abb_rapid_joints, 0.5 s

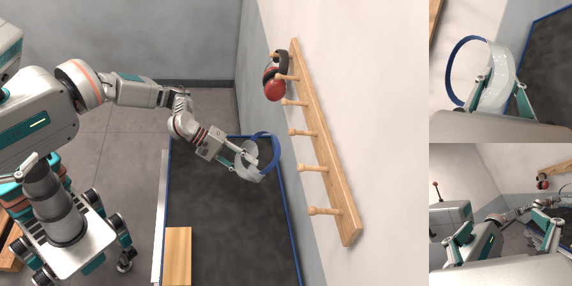R joints 78 20 -17 96 -80 98 -30, 389 -66 562, -38 92 -7, 89 35 -30, 144. L joints 42 56 -28 118 47 -99 12, 672 486 216, 85 36 -40, -24 -40 -88, 47. Torso joints 359. Camera 1057 -144 1133, -44 51 -74, 73 68 4
T_ROB_R: MoveAbsJ [78.0,19.8,-17.1,96.3,-79.8,98.1,-30.2], vmax, fine, tool0;
T_ROB_R: g_MoveTo 143.9;
T_ROB_L: MoveAbsJ [41.9,56.5,-28.2,118.2,47.1,-98.8,12.4], vmax, fine, tool0;
T_ROB_L: g_MoveTo 46.8;
Set_torso [359.1];

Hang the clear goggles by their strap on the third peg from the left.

T_ROB_R: MoveAbsJ [78.0,19.8,-17.1,96.4,-79.9,98.0,-30.1], vmax, fine, tool0;
T_ROB_R: g_MoveTo 144.0;
T_ROB_L: MoveAbsJ [36.7,69.1,-27.8,125.2,24.1,-83.1,6.5], vmax, fine, tool0;
T_ROB_L: g_MoveTo 37.5;
